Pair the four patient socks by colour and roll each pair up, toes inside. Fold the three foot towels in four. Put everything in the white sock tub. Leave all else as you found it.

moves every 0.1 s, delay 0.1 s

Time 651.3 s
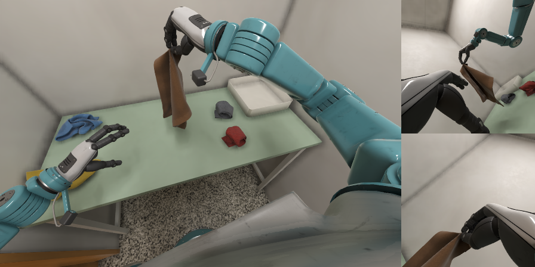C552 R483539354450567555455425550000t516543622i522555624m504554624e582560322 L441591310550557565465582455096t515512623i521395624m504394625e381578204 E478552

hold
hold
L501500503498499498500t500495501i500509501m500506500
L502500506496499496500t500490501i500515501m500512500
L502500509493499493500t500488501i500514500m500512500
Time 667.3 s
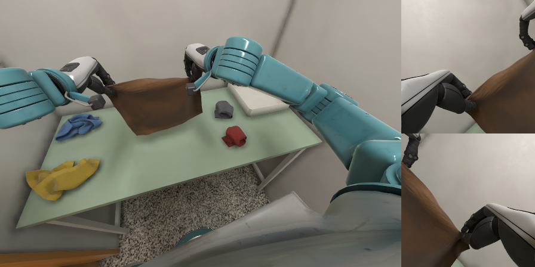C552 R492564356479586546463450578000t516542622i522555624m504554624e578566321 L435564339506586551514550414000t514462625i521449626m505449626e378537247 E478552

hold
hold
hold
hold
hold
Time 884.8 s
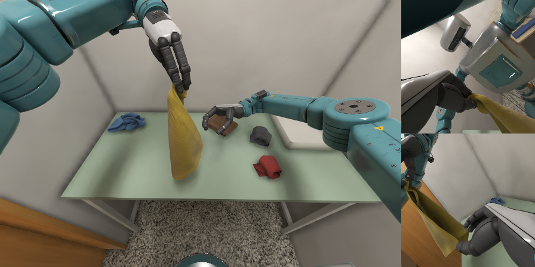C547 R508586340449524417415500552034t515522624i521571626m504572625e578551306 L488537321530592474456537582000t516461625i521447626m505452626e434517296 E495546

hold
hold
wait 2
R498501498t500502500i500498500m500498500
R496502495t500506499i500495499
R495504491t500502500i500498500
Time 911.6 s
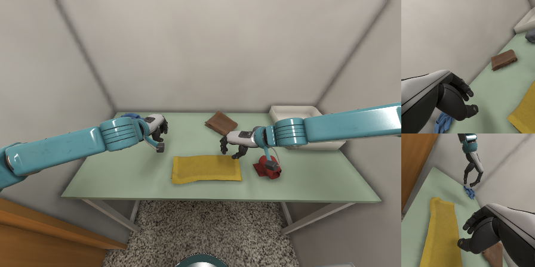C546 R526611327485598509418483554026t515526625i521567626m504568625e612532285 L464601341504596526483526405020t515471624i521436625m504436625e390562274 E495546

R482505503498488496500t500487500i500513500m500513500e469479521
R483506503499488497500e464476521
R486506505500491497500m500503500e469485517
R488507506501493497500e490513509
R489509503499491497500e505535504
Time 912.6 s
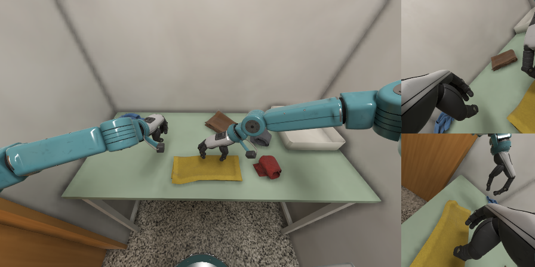C546 R511621329495600500402495518056t515511625i521582626m504582625e595540298 L464602341505596526484526405020t515471624i521436625m504436625e391562274 E495546

R489523501500490497500
R490525500500491498500
R492524501500493499500
R495519501500495499500
R497512500501497499500
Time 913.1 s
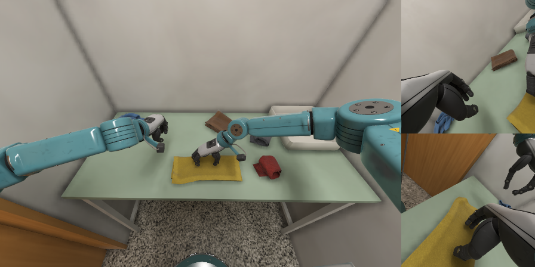C546 R506634330499600499400499502056t515511625i521582626m504582625e586552301 L464602341505596526484526405020t515471624i521436625m504436625e391562274 E495546

R499505500
hold
hold
R500500500
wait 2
R500502500
hold
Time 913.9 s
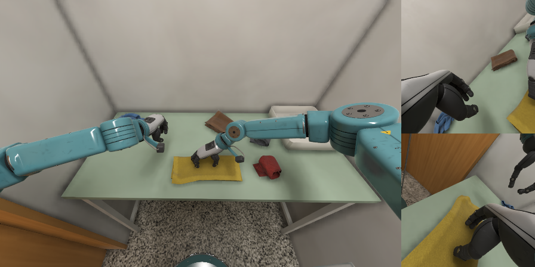C546 R505636330500600500400500500056t515511625i521582626m504582625e584555301 L464602341505596526484526405020t515471624i521436625m504436625e391562274 E495546

R500503500
R500503500
hold
R500502500
hold
R500502500i501501500
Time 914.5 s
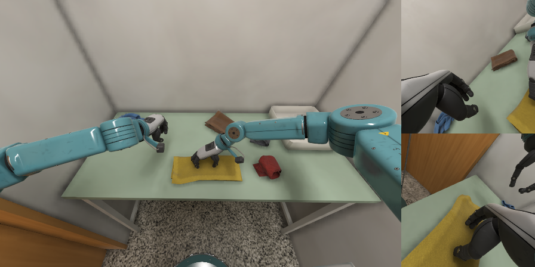C546 R505637330500600500400500500056t515511625i521582626m504582625e584556301 L464602341505596526484526405020t515471624i521436625m504436625e390562274 E495546

R500503500
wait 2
Rt500501500i500499500m500499500
Rt500505500i500495500m500495500
hold
R501503500i500495500m500495500
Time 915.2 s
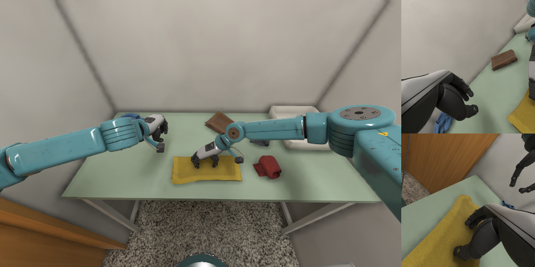C546 R505637330500600500400500500052t515513625i521580626m504580625e584556301 L464602341505596526484526405020t515471624i521436625m504436625e391562274 E495546

Rt500504500i500495500m500495500
Rt500505500i500495500m500495500
R501504499i500494500m500495500
Rt500505500i500495500m500495500
R501503499t500505500i500494500m500496500
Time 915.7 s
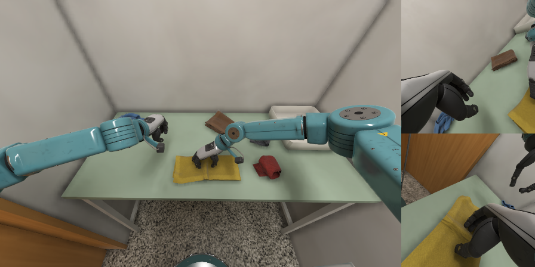C546 R505637330500600501400500500041t515517625i521573626m504573625e584556301 L464602341505596526484526405020t515471624i521436625m504436625e391562274 E495546

Rt500506500i500494500m500496501
Rt500506500i500494500m500496501
R501504500t500506500i500494500m500495500
Rt500507500i500494500m500494500
R501503500t500507500i500493500m500495500
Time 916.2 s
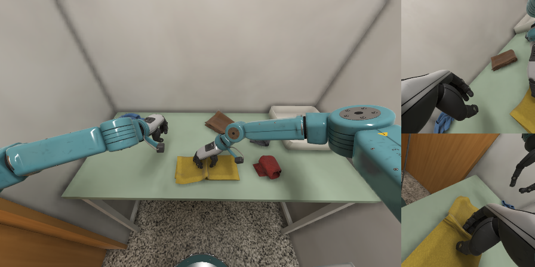C546 R505637330500600501400500500028t515523625i521565626m505566625e584556301 L464602341505596526484526405020t515471624i521436625m504436625e391562274 E495546

Rt500508499i500493499m500495500
Rt500508499i500492499m500494500
Rt500507499i500493499m500495500
Rt501506500i500494500m500495500
R501504499t501507500i500494500m500495500
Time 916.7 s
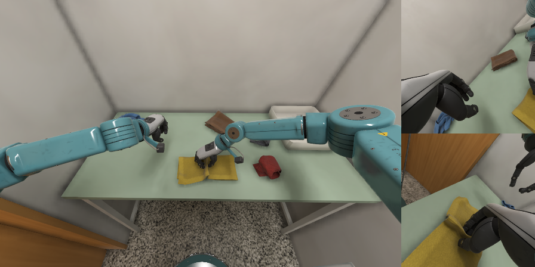C546 R505637330500600501400500500012t514530625i522556626m505558626e584556301 L464602341505596526484526405020t515471624i521436625m504436625e391562274 E495546

Rt501502499i500493499m499494499
Ri500492498m499494499
R502504499i499497499m500494499
Rm500494499
Rm500494500
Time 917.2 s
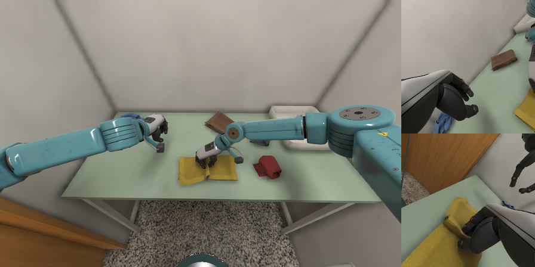C546 R505637330500600501400500500009t514528625i521552626m504552626e584556301 L464602341505596526484526405020t515471624i521436625m504436625e391562274 E495546

Rt502513497i499492497m501497498
Rt503525492i499484493m501493495
Rt505536486i498477489m501490493
Rt505535486m501489494
Ri494481490
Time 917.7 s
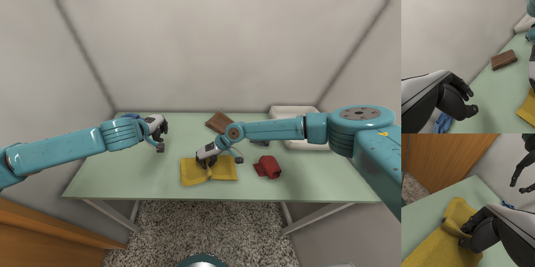C546 R505637330500600501400500500004t514531624i523549625m503551625e584556301 L464602341505596526484526405020t515471624i521436625m504436625e391562274 E495546

R501504500i496478489m501488494
Rt505534485
Ri497477488m501487493
Rt506536485m503487494
hold
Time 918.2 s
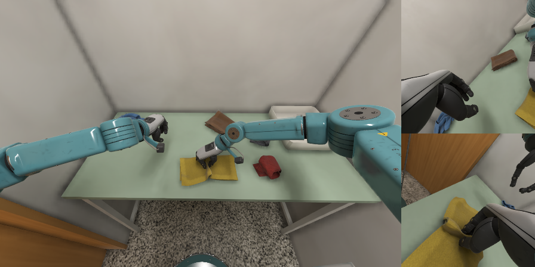C546 R505637330500600500400500500003t513531624i521549625m501550625e584556301 L464602341505596526484526405020t515471624i521436625m504436625e391562274 E495546

R501503500
hold
R501504499
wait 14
R501499500
R502496499499500501500
R502491499499500502500
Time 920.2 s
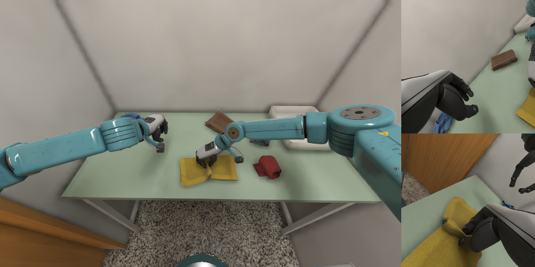C546 R505637330500600500400500500003t514531625i521549625m508550626e584556301 L464602341505596526484526405020t515471624i521436625m504436625e391562274 E495546

R502486500
R501481501500500502500
R501479501500500503500
R501480500500500503500
R501482500499500502500
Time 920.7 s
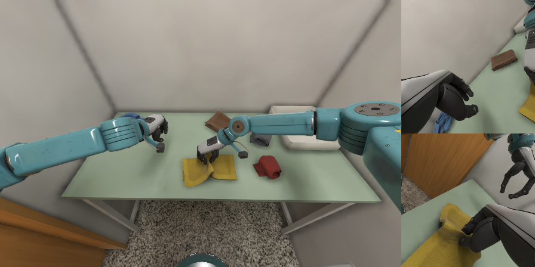C546 R506628330496600500400496500003t515531625i521549625m508550626e588553300 L464602341505596526483526405020t515471624i521436625m504436625e391562274 E495546

R500486500499500502500
R500491500
R500496500
hold
hold
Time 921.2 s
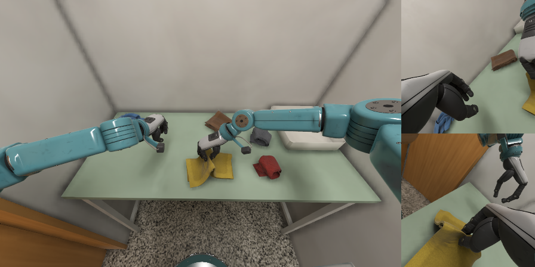C546 R506623330493600499400493500003t515531625i521549625m509551626e590551299 L464602341505596526484526405020t515471624i521436625m504436625e390562274 E495546

R500500500
R500499500
R500495500500500501500e502495500
R500489500500500502500e504494499
R501482501500500504500e508493497
R501476501500500505500
R501474501501501506500
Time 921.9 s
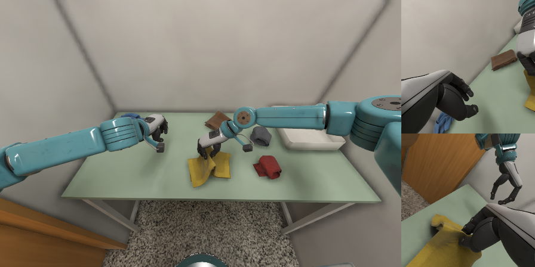C546 R506618330491600499400491500003t515531625i521549625m509551627e592548299 L464602341505596526483526405020t515471624i521436625m504436625e391562274 E495546

R501474501501502506500
R502476502500502507500
R501480503500502508500
R500484506501504509500
R499485511501506510500
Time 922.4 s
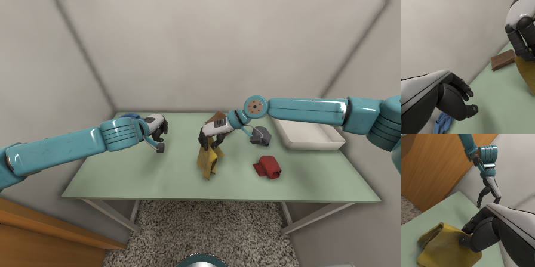C546 R506606331479598501402479503003t515532625i521550625m509551627e598547295 L464602341505596526483526405020t515471624i521436625m504436625e391562274 E495546

R497487515501508510500
R495488520502510511500
R493489523502512511500
R493491525502512511500e498508500
R492493525502512511500e496507501
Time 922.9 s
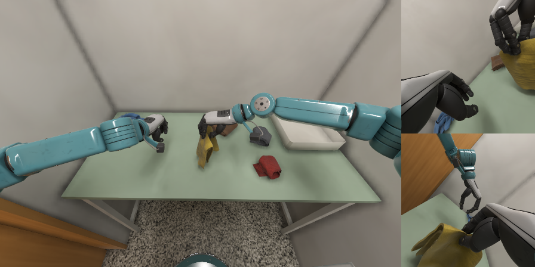C546 R504598340462592508410461517003t514532624i522550626m509552627e601551293 L464602341505596526484526405020t515471624i521436625m504436625e390562274 E495546

R491494525503512510500i496476487m496485491
R490497524503510508500
R490499523502509506500
R490500521502509505500
R490500521502508505500
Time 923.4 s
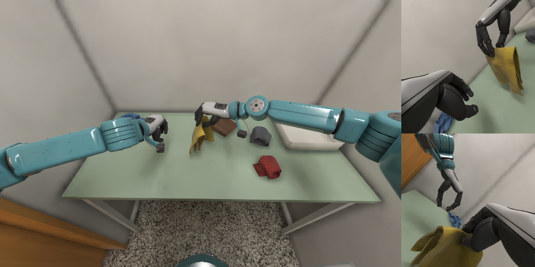C546 R498596354450584520422446532003t512533624i522550626m505553628e597555295 L464602341505596526484526405020t515471624i521436625m504436625e391562274 E495546

R489501520502507505500
R488502521502507505500
R487501521502508505500
R486502521502508504500
R485501521503507504500
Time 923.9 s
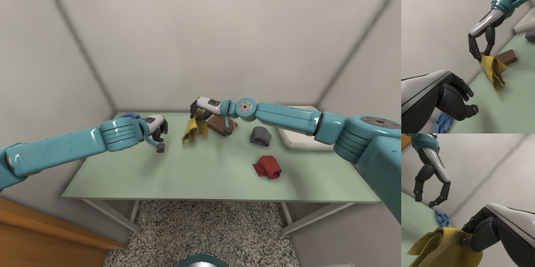C546 R492596365447579530432439540003t512534624i522550626m505553628e589560298 L464602341504596526484526405020t515471624i521436625m504436625e391562274 E495546

R485502521503507504500
R484503521502507503500
R483503522502507503500m500483490
R482504522503506503500
R482505522503506502500
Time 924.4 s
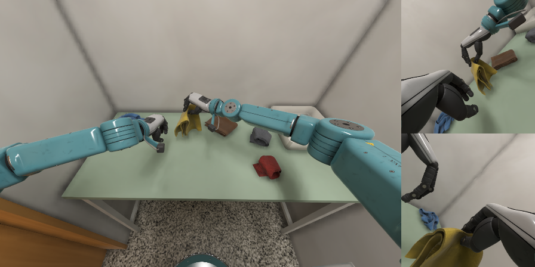C546 R484597377446575539441433546003t511534624i522550626m505554628e576565300 L464602341504596526484526405020t515471624i521436625m504436625e390562274 E495546

R482506522502506502500
R481506522502506502500
R482507520502505501500
R483507518502504500500
R487506514502504500500
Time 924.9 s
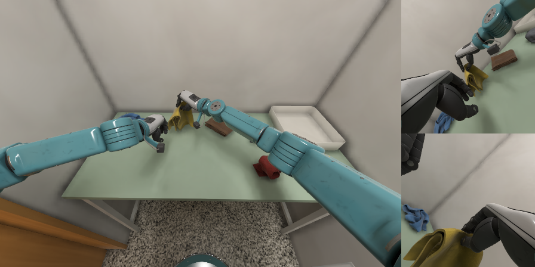C546 R474600389448571547448430549003t510534624i522550626m504554628e555574298 L464602341504596526484526405020t515471624i521436625m504436625e391562274 E495546

R490506508
R495504504
hold
hold
hold
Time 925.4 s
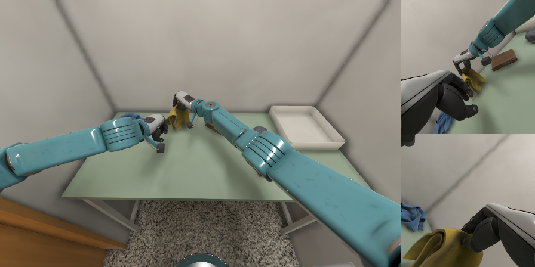C546 R470602393449570550450429549003t510534624i522550625m504554628e540572296 L464602341505596526484526405020t515471624i521436625m504436625e391562274 E495546

hold
hold
R501499501
hold
hold
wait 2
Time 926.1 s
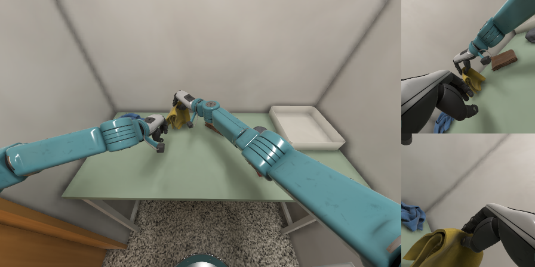C546 R470602393449570550450429549003t510534624i522550625m504554628e540572297 L464602341505596526484526405020t515471624i521436625m504436625e391562274 E495546

hold
hold
hold
hold
hold
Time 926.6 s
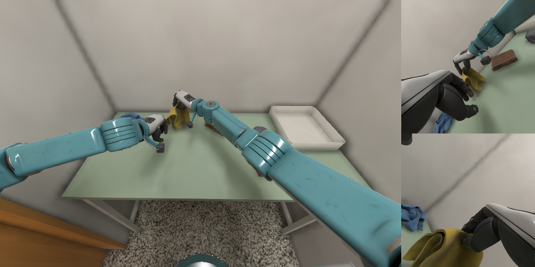C546 R470602393449570550450429549003t510534624i522550625m504554628e540572297 L464602341505596526484526405020t515471624i521436625m504436625e391562274 E495546

hold
hold
R502501499
R503503497e513505502
R506507495499501499500e520508502
R508510493
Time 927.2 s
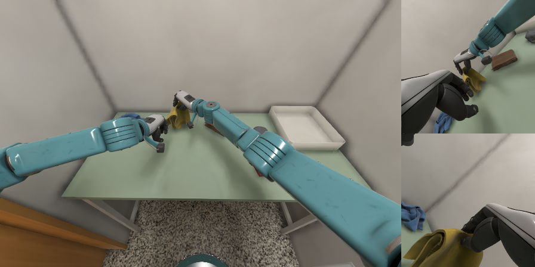C546 R471602393449570550450429549003t510534624i522550625m504554628e542573297 L464602341505596526484526405020t515471624i521436625m504436625e391563274 E495546

R509512491499500500500
R509513490499500499500
R510514490499500499500
R510514490498499499500
R509514490
